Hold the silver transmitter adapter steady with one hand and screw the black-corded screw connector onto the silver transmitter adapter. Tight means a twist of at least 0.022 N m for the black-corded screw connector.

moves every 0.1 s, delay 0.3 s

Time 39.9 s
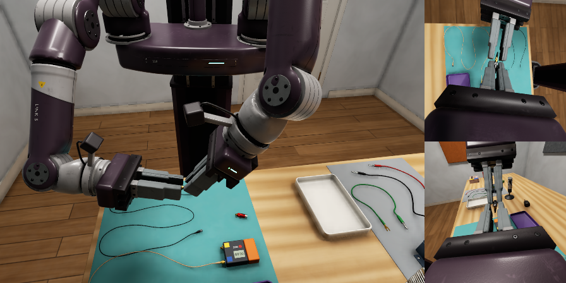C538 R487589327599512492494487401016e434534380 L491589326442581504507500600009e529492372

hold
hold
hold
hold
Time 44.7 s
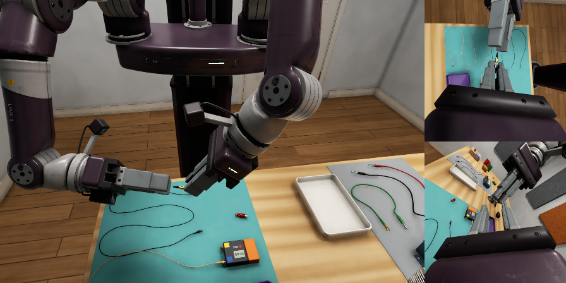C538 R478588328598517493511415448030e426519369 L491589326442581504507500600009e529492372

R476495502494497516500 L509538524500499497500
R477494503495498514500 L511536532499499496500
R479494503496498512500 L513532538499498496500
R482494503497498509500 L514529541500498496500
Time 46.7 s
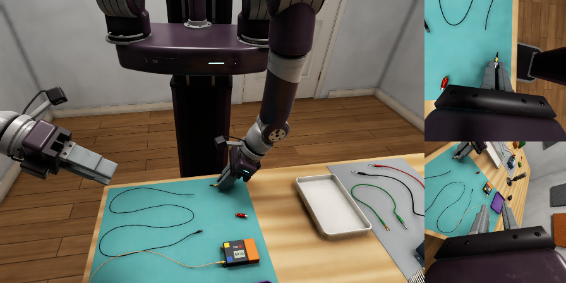C538 R457583329585552493546420461030e420501376 L507639372452588501502500600009e536519375

hold
hold
hold
L500498500
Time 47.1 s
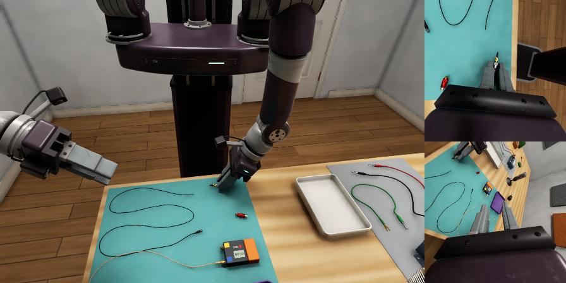C538 R457583329585552493546420461030e420501376 L507639372452588501502500600026e536519375

L501489501
L503478501
L506466501
L508459501
L510456502
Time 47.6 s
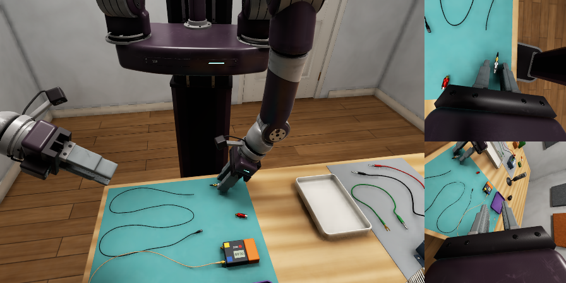C538 R457584329585552494546420461030e420501376 L507637371452588501502500600026e536517375

L512457502
L511462501
L509468501
L507477501
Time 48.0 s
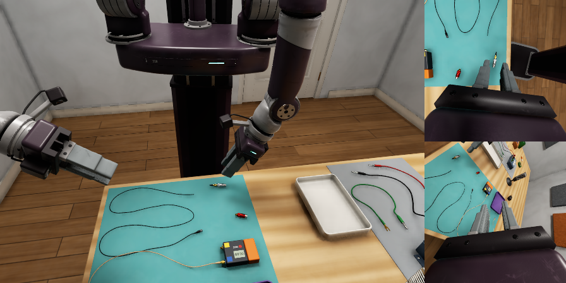C538 R457583329585552494546420461030e420501376 L511621371452588500502501600026e538501379

L505484501
L503492502
L501497502
L500499501
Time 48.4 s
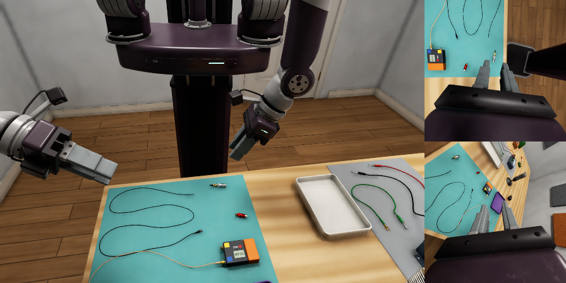C538 R457583329585552494546420461030e420501376 L515608371452588500502501600026e542489383

hold
hold
hold
hold
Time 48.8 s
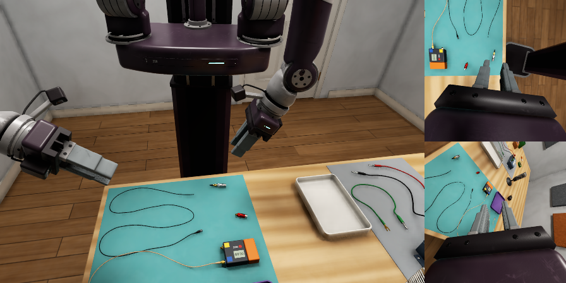C538 R457583329585552494546420461030e420501376 L516606371452588501502500600026e542487384

L501499501
hold
hold
L500500501
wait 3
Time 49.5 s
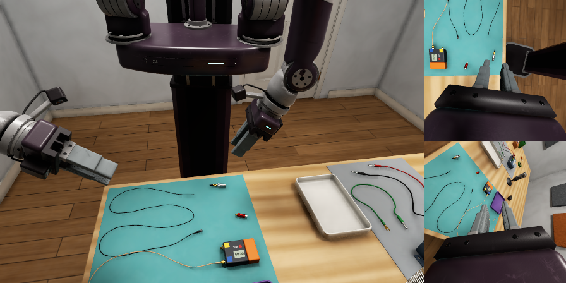C538 R457583329585552494546420461030e420501376 L516606371452588501502500600026e542487384

hold
hold
hold
hold
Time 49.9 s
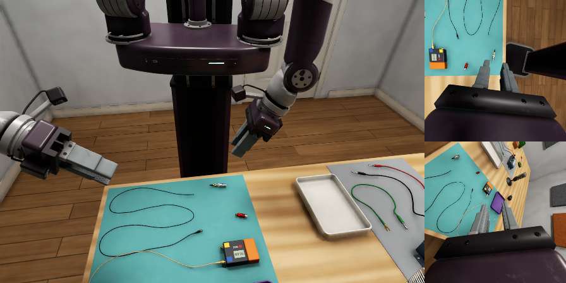C538 R457583329585552494546420461030e420501376 L516606371452588501502500600026e542487384

hold
hold
hold
hold
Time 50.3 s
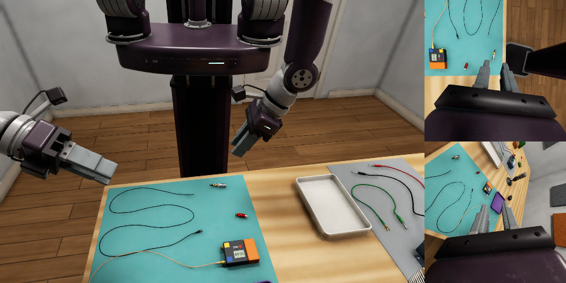C538 R457583329585552494546420461030e420501376 L516606371452588501502500600026e542487384

done
